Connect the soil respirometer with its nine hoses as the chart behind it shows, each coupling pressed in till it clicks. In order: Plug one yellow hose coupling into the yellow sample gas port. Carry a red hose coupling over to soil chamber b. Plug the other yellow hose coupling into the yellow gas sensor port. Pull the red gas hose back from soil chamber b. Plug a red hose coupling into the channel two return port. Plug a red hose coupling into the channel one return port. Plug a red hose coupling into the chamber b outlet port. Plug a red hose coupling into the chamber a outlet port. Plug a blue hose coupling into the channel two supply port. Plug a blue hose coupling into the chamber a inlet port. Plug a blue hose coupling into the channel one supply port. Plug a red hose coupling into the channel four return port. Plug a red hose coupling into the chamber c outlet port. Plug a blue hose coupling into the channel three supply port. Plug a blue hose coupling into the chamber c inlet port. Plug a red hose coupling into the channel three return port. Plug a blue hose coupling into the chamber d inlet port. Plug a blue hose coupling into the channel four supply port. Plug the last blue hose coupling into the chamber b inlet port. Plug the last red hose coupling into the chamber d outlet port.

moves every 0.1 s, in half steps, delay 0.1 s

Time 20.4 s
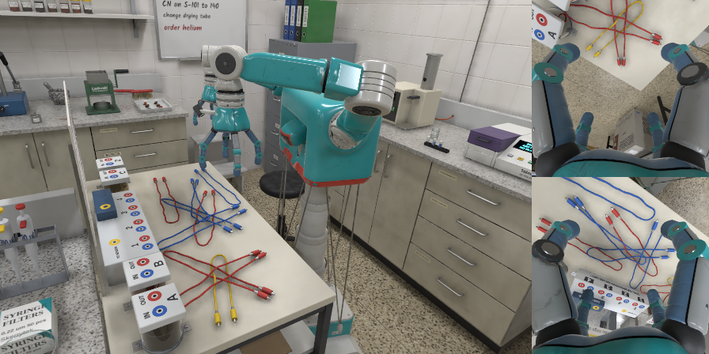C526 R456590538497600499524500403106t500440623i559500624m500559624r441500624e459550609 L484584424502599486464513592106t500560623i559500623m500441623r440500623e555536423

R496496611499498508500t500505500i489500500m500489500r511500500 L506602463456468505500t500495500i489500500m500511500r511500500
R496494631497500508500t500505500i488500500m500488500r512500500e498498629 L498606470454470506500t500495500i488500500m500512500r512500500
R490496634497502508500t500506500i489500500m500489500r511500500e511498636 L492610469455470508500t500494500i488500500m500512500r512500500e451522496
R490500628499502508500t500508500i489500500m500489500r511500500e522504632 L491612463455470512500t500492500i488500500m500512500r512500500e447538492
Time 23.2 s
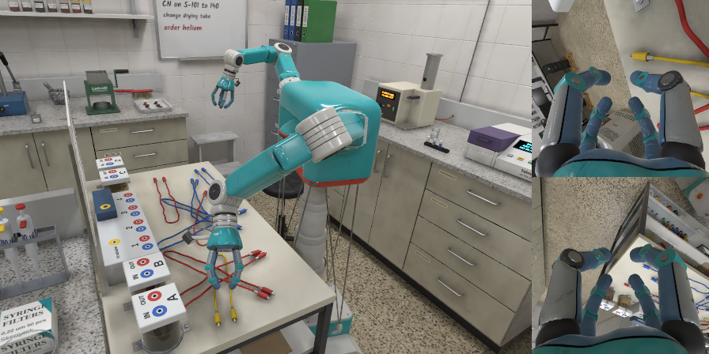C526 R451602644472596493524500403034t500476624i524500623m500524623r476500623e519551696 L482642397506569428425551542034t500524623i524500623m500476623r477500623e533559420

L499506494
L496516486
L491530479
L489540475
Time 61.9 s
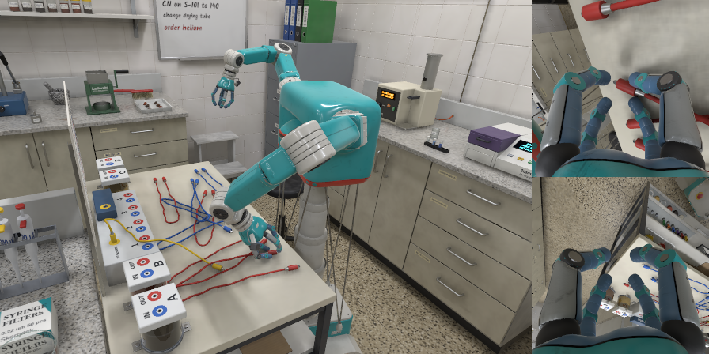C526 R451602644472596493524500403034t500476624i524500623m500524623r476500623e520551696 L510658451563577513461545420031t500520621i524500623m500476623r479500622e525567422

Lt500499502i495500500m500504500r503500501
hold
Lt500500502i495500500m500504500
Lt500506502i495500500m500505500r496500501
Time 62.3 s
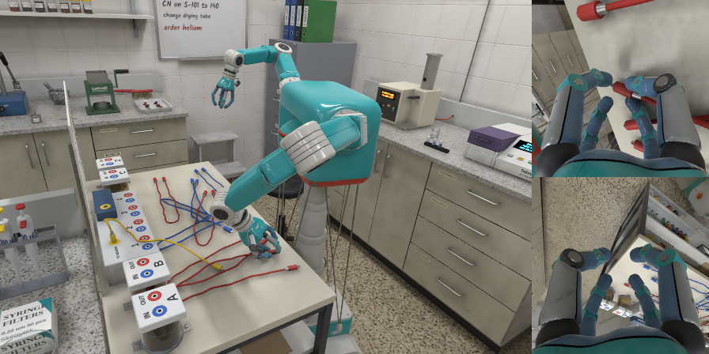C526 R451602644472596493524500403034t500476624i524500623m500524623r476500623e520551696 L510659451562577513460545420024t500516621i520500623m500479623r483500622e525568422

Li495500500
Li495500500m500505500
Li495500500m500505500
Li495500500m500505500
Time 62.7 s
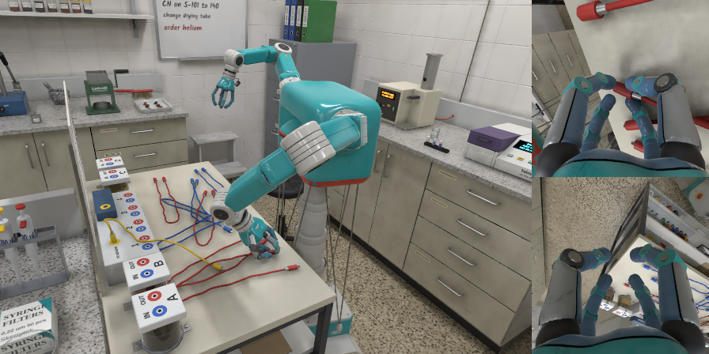C526 R451602644472596493524500403034t500476624i524500623m500524623r476500623e520551696 L510659451562577513460545420019t500517621i514500623m500484623r482500621e525568422

Li494500500m500505500
Li494500500m500505500
Li494500500m500505500
Li494500500m500505500
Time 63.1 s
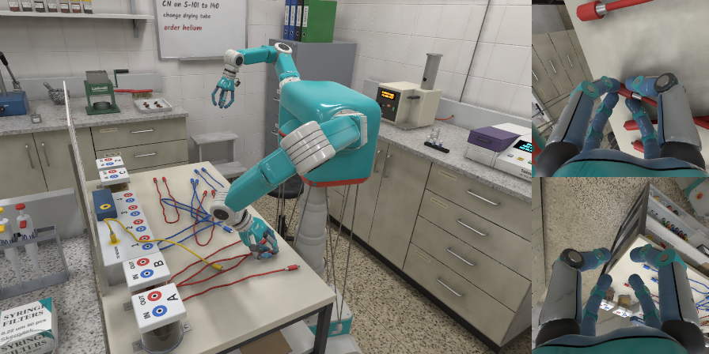C526 R451602644472596493524500403034t500476624i524500623m500524623r476500623e520551696 L510659451562577513461545420014t500517621i509500624m500489624r482500621e525568422

Lt500498500i489500493m500510494r505500498
Lt500484491i469500474m500530476r526500484
Lt500472480i459500451m500541454r539500466
Lt500470475i457500443m500543446r540500459
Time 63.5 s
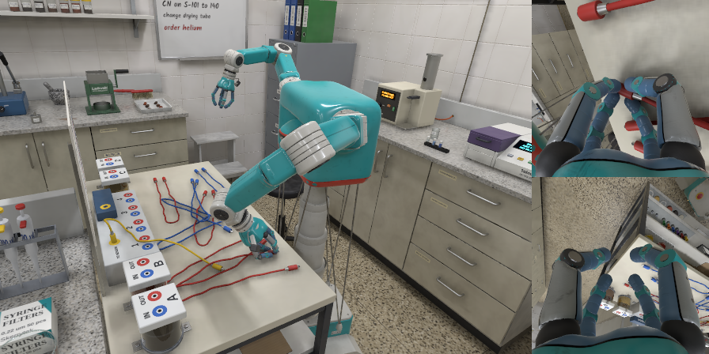C526 R451602644472596493524500403034t500476624i524500623m500524623r476500623e520551696 L511659451563577513461546420009t500514620i507500623m500492622r485500620e525568422

Li459500446m500540450r539500461
Lt500474477i461500449m500538452r540500459
Lt500474478i461500450m500538454
hold
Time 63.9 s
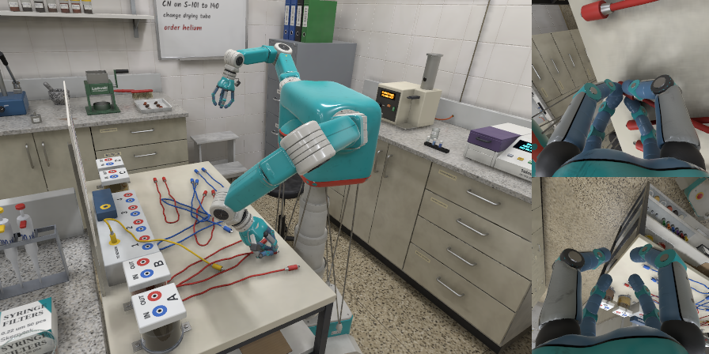C526 R451602644472596493524500403034t500476624i524500623m500524623r476500623e520551696 L511658451563576513461546420004t500512619i504500621m500495620r484500621e525568422

hold
L500500498
L500486498
L500476498
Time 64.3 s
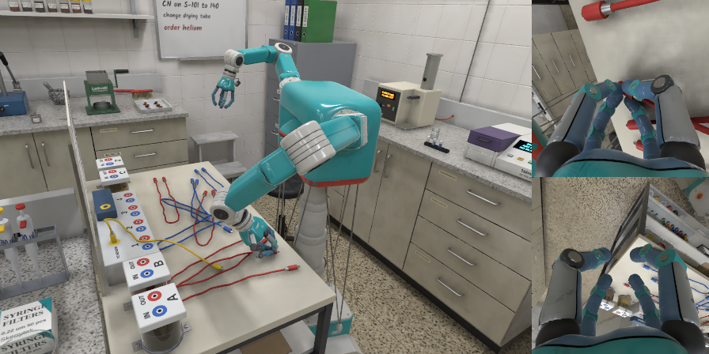C526 R451602644472596493524500403034t500476624i524500623m500524623r476500623e520551696 L510657451563577513461546420003t500512619i503500620m500495619r484500621e526567422

L500470502t500476480i463500455m500536459r539500462
L502478502t500481485i466500465m500532468r534500471
Lt500483488i469500470m500530473r531500475
hold
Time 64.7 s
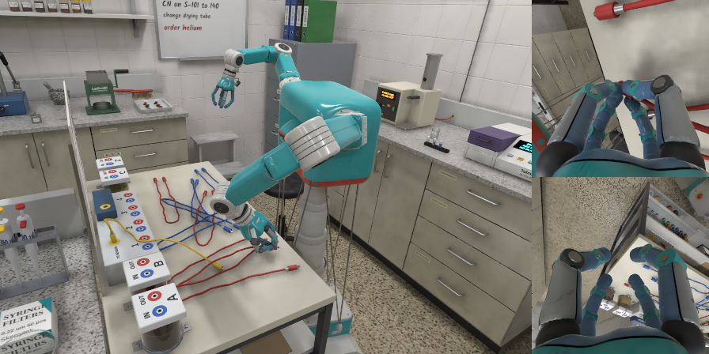C526 R451602644472596493524500403034t500476624i524500623m500524623r476500623e520551696 L511654451563577513461545420003t500511619i504500620m500495619r484500621e528565421

hold
hold
L500488502
L500474500
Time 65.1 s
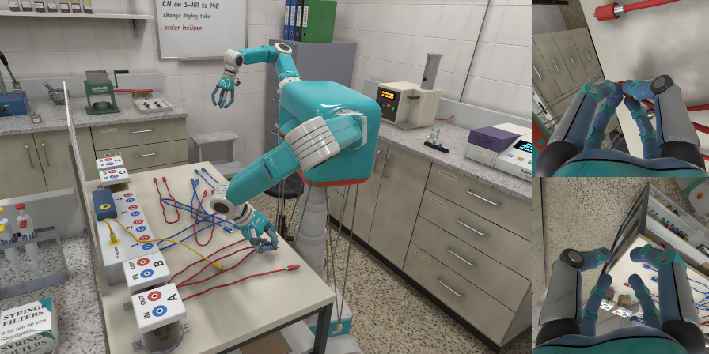C526 R451602644472596493524500403034t500476624i524500623m500524623r476500623e520551696 L510653451563577513461545420003t500512619i504500620m500495619r484500621e528564421

L500452500498500502500
L502434502497500504500
L502424502493498509500
L500424500490496517500
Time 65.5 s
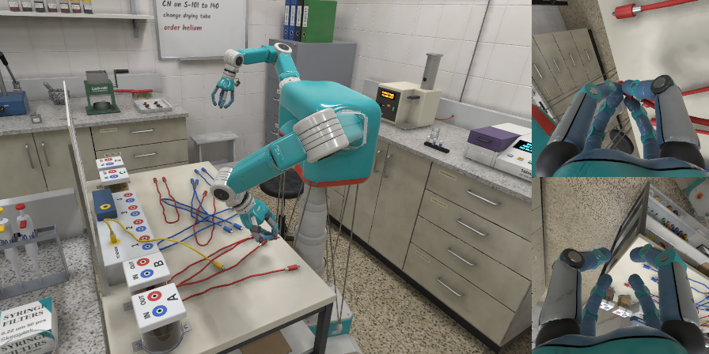C526 R451602644472596493524500403034t500476624i524500623m500524623r476500623e520551696 L510641451560580511460542419003t500512619i504500620m500495619r484500621e534557420

L494430497487496526500
L487436494484496532500
L480446488482496536500
L474452485482494536500e552474498
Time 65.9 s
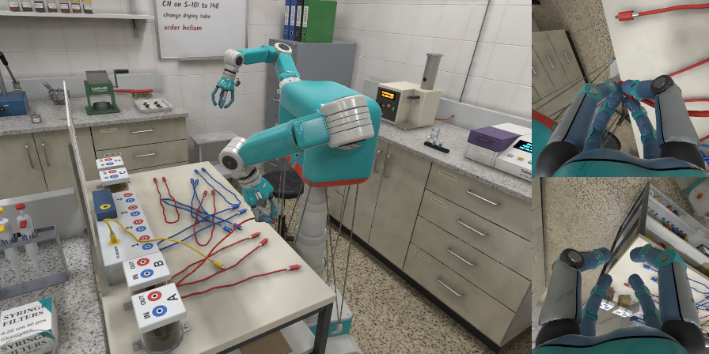C526 R451602644472596493524500403034t500476624i524500623m500524623r476500623e519551696 L507628449539592503455523414003t500512619i504500620m500495619r484500621e547550418

L465460480483494538500e542480501
L459468477483494538500
L448476472483494538500
L439482465483494538500
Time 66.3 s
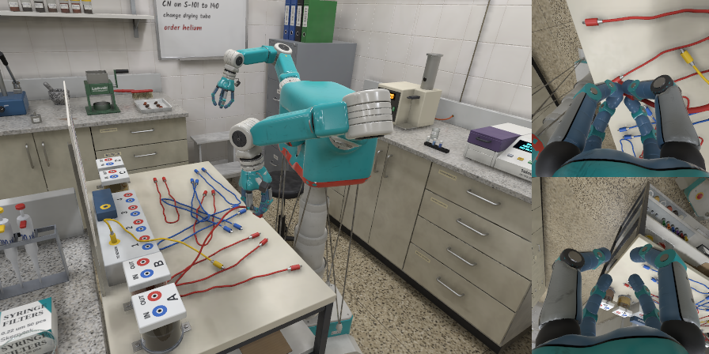C526 R451602644472596493524500403034t500476624i524500623m500524623r476500623e520551696 L497621444512599492456498410003t500512619i504500620m500495619r484500621e554547418

L422484455485494538500
L407486447485494540500
L396486442485494540500t500481486i467500467m500532470r533500473
L394486440485494540500t500478483i464500460m500534464r536500467e472496505
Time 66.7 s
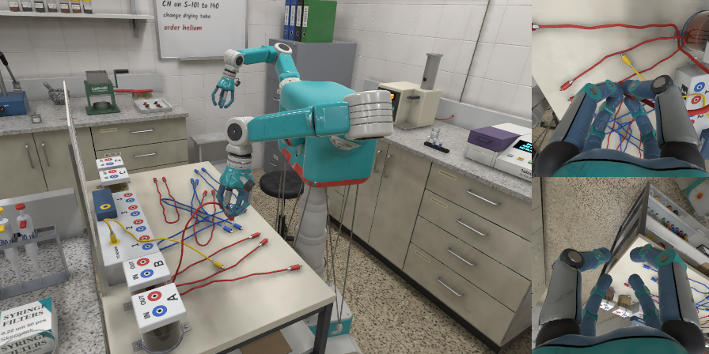C526 R451602644472596493524500403034t500476624i524500623m500524623r476500623e520551696 L477618433483597482464477410003t500512619i504500621m500495619r484500621e552547418

L396486440487494542500t500476480i462500454m500537458r539500462
L398486442487494542500t500475478i462500451m500537455r540500459
L409494447487494542500
L420502455489496538500
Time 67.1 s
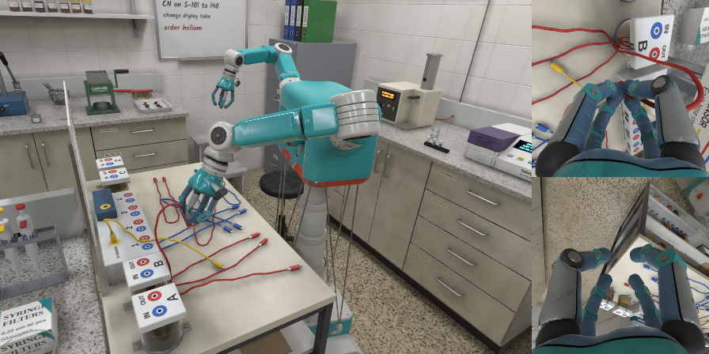C526 R451602644472596493524500403034t500476624i524500623m500524623r476500623e520551696 L455616421457586472478460411003t500512619i503500620m500495619r484500621e546549419

L433512462492498531500
L441522465493498523500e464518504
L450530470496498515500
L459534477
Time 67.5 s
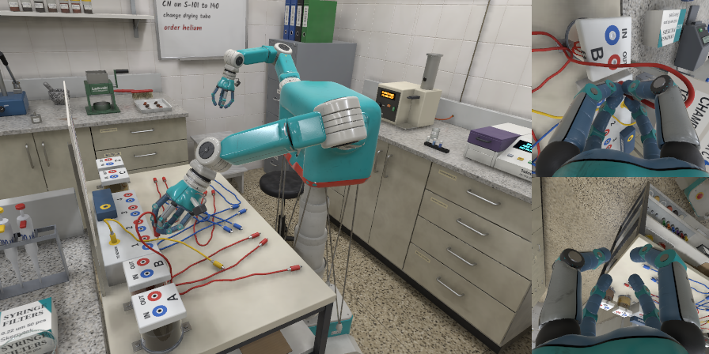C526 R451602644472596493524500403034t500476624i524500623m500524623r476500623e520551696 L441620414443575467487452413003t500512619i503500620m500495619r484500621e538553420

L472530483t500476480i463500455m500536459r539500462
L484522488498500502500t500481485i467500465m500532468r534500471
L493510495t500483488i469500470m500530473r532500476
hold
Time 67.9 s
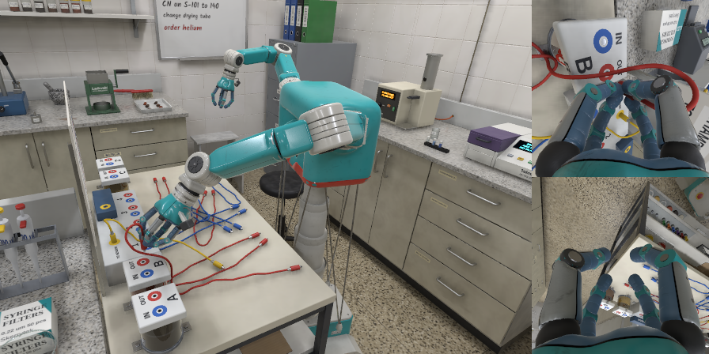C526 R451602644472596493524500403034t500476624i524500623m500524623r476500623e520551696 L436626411442574467488452413003t500512619i503500620m500495619r484500621e533556421

hold
L502498500
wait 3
L502498498
hold
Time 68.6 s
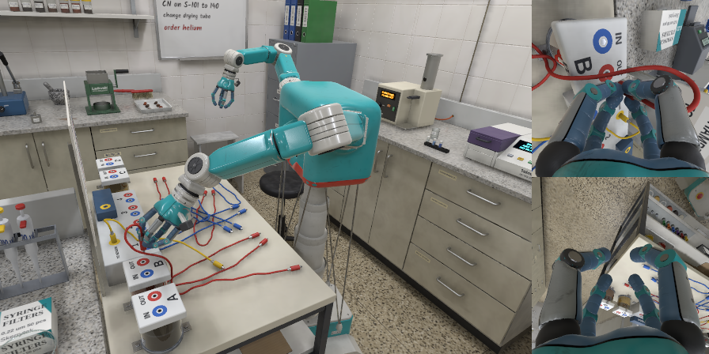C526 R451602644472596493524500403034t500476624i524500623m500524623r476500623e520551696 L436626411442574467488452413003t500512619i504500621m500495619r484500621e533556421

hold
L502496500
hold
L502500500
L502508498
L502514498
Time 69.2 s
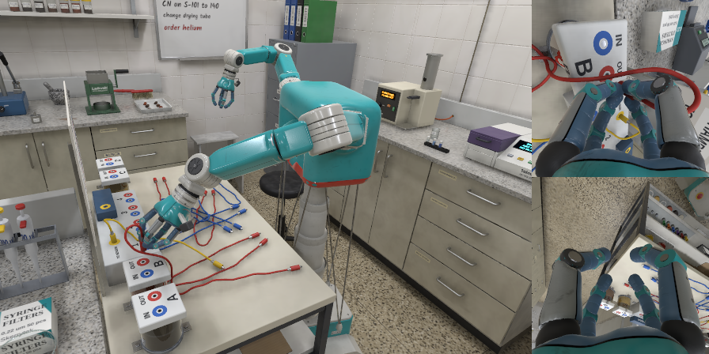C526 R451602644472596493524500403034t500476624i524500623m500524623r476500623e520551696 L436627410442574467488452413003t500512619i504500621m500495619r484500621e533557420

L501518496500502502500
L501518496
L502514498
L498510500
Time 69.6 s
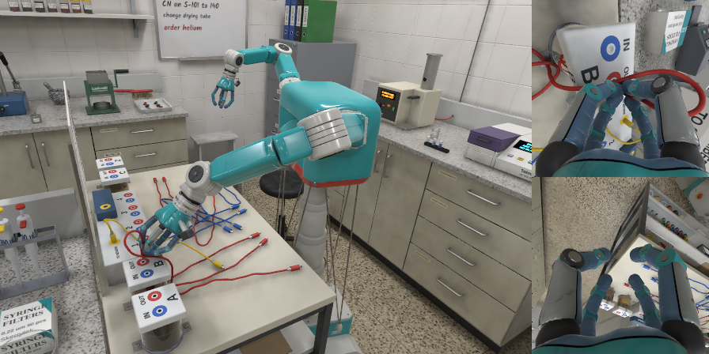C526 R451602644472596493524500403034t500476624i524500623m500524623r476500623e520551696 L436631410441574467487452413003t500512619i504500621m500495619r484500621e533559420

L494508503t500482487i468500469m500531472r532500474
L494508503
L498508502
L502510500t500480486i466500466m500533469r534500472
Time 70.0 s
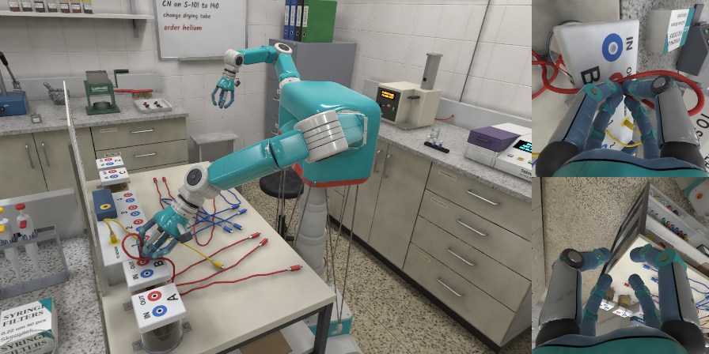C526 R451602644472596493524500403034t500476624i524500623m500524623r476500623e520551696 L435633410441574467488451414003t500512619i503500621m500495620r484500621e531560420

L502512500t500477482i464500459m500535463r537500466
L502514500t500475479i462500453m500537457r540500461
Lt500474477i461500450m500538454r541500458
hold
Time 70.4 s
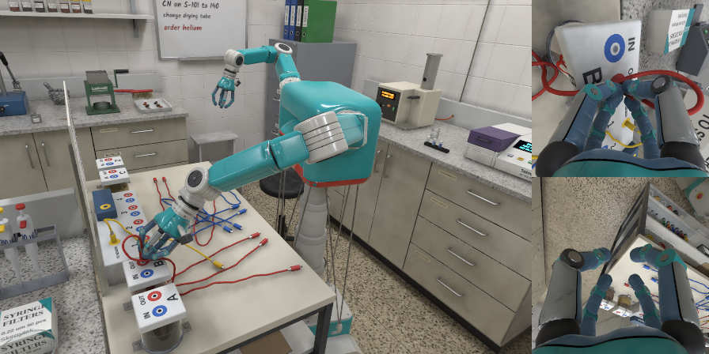C526 R451602644472596493524500403034t500476624i524500623m500524623r476500623e520551696 L435633410440573467488451414003t500512619i503500621m500495620r484500621e531561420

hold
L502504500
L502500502t500474478i461500451m500538455e495490505
L502498502t500480486i469500468m500530471r535500472e495490505
Lt500495498i493500492m500508493r515500492e498500500
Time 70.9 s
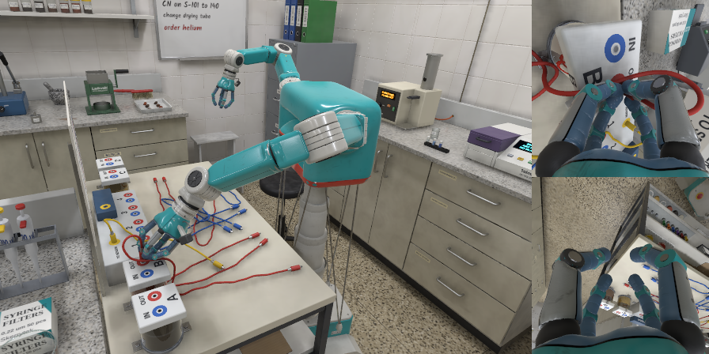C526 R451602644472596493524500403034t500476624i524500623m500524623r476500623e520551696 L435633410441574467488451414003t500512619i503500621m500495620r484500621e531560421

Lt500508504i515500502m500487503r497500502
Lt500510504i518500502m500485503r495500502
Lt500510503i519500503r494500502
Lt500505501i516500502m500492502
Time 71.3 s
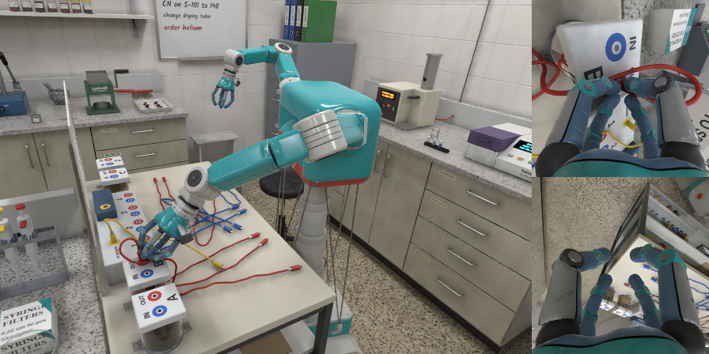C526 R451602644472596493524500403034t500476624i524500623m500524623r476500623e520551696 L435633410441574467487452413021t500519623i514500621m500485622r482500622e531560421

Lt500501500i513500502r498500500
L504500498500500498500t500499500i511500502
L502498498503498494500
L500494498509496489500t500499500i508500502
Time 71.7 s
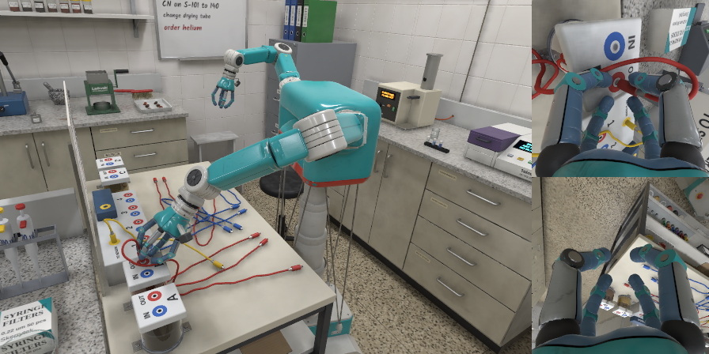C526 R451602644472596493524500403034t500476624i524500623m500524623r476500623e520551696 L435633410442574467487452413028t500522623i522500622m500480623r479500623e531559421

L500496498510496487500i507500503
L500496500510498487500
L500498502i502500502
L500498502i501500501
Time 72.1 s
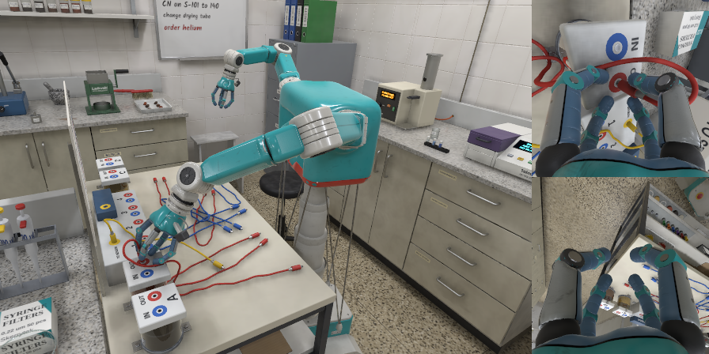C526 R451602644472596493524500403034t500476624i524500623m500524623r476500623e520551696 L435632410450582472484459410028t500521623i527500624m500480623r479500623e528559422

Li499500501
Lt500495500i494500499m500504500r504500500
Li493500499
Lt500495500i493500499m500505500
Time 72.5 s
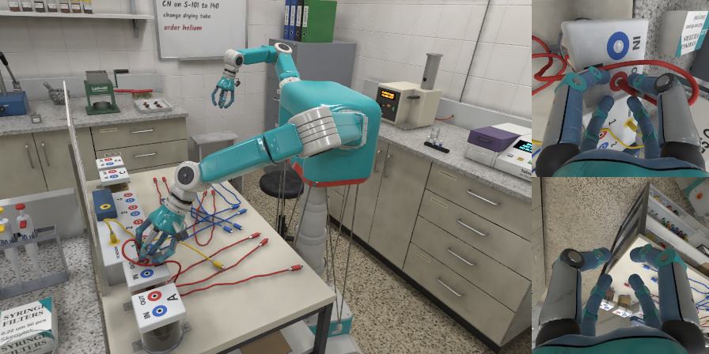C526 R451602644472596493524500403034t500476624i524500623m500524623r476500623e520551696 L435633411450582472484459410022t500518623i522500624m500482623r481500623e528559422

Lt500495500i494500499m500505500r504500500
Lt500501500i495500500m500505500r504500500
Lt500501500i495500500m500505500r499500500
Li495500500m500505500r499500500
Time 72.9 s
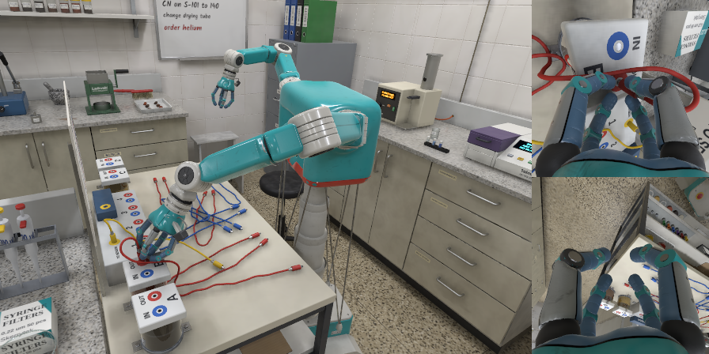C526 R451602644472596493524500403034t500476624i524500623m500524623r476500623e520551696 L435632411450582472484459410016t500517623i515500623m500487623r483500623e528559422

Li495500500m500505500
Li495500500m500505500
Li495500500m500505500
Li495500500m500506500
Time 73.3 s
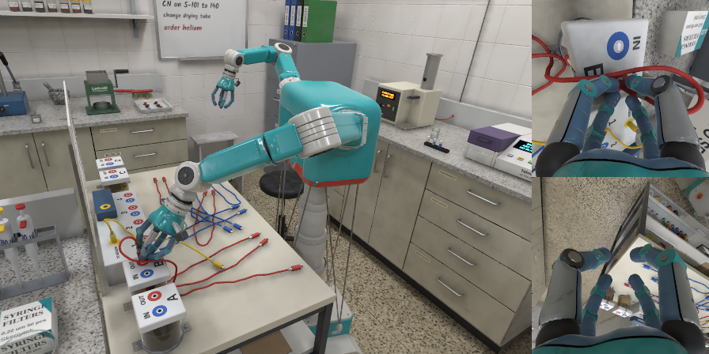C526 R451602644472596493524500403034t500476624i524500623m500524623r476500623e520551696 L435633411450582472484459410011t500517623i510500623m500492624r482500623e528559422

Li494500500m500507501
Li494500499m500508501
Li491500501m500508500
Lt500491496i486500491m500516489r512500494
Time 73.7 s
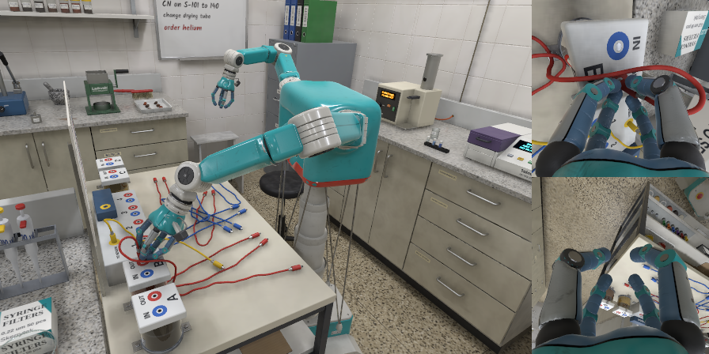C526 R451602644472596493524500403034t500476624i524500623m500524623r476500623e520551696 L435633411450582472484459410009t500517623i508500626m500495627r482500623e528559422

Lt500477486i466500469m500535466r532500478
Lt500468474i458500444m500543442r541500461
Lt500474479i459500453m500535456r535500468
Lt500481487i464500466m500527471r524500482
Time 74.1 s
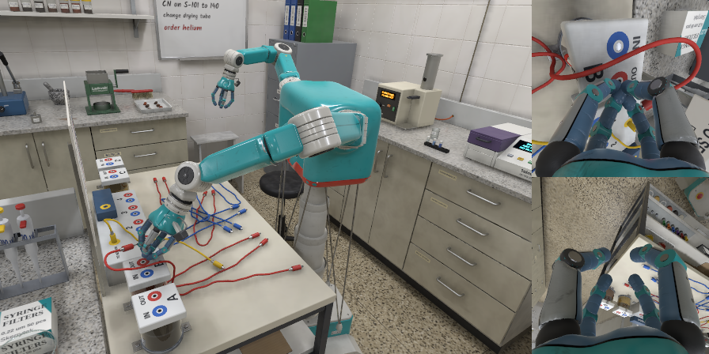C526 R451602644472596493524500403034t500476624i524500623m500524623r476500623e520551696 L435632410450582472484459410000t500510620i507500624m500503621r493500618e528559422

Lt500503503i496500499m500494502r494500505
Lt500502503i492500501m500498504r496500505
Lt500501503i491500500m500499504r498500504
Lt500497501i489500498m500501502r503500501
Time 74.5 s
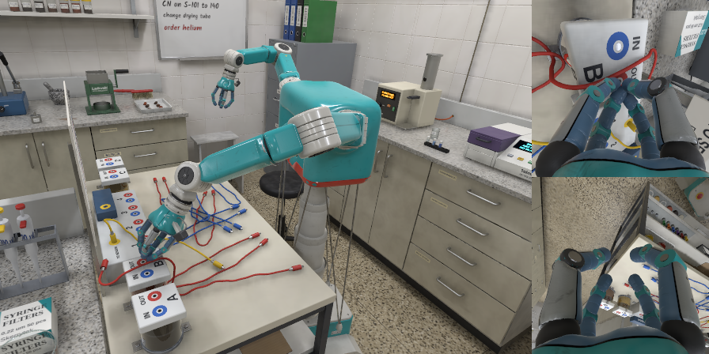C526 R451602644472596493524500403034t500476624i524500623m500524623r476500623e520551696 L435633410450582472484459410000t500513623i509500629m500500625r488500623e528559422

Lt500498500i490500497m500500501r501500500
L502494498502498498500t500507499i503500496m500487500r493500499
L501488496505496493500t500510499i516500496m500475500r490500499
L501484492510494485500i515500496
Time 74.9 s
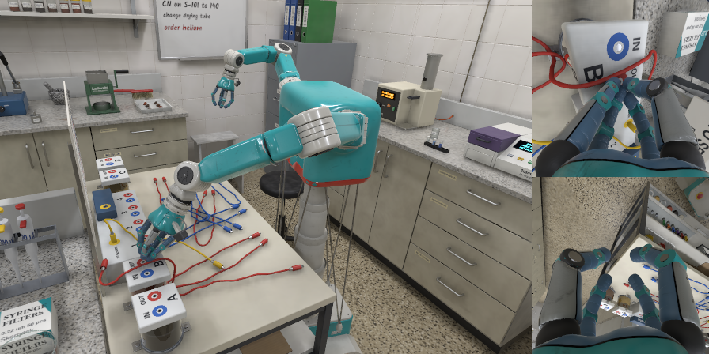C526 R451602644472596493524500403034t500476624i524500623m500524623r476500623e520551696 L435632410452583472485461409009t500517623i511500627m500495624r484500623e528558423

L501482492517492476500i511500496m500484499
L501484490520488469500
L503486488522486465500
L504490485519488472500
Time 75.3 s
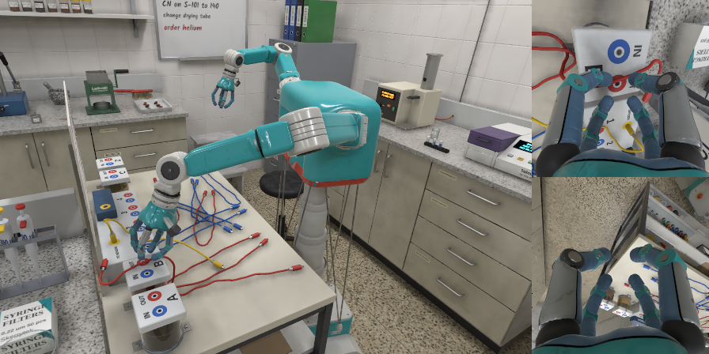C526 R451602644472596493524500403034t500476624i524500623m500524623r476500623e520551696 L436629408473595482486477404029t500522623i522500623m500479623r479500623e520561427

L504494487514492480500
L505498489507496489500
L503502494
L504504498
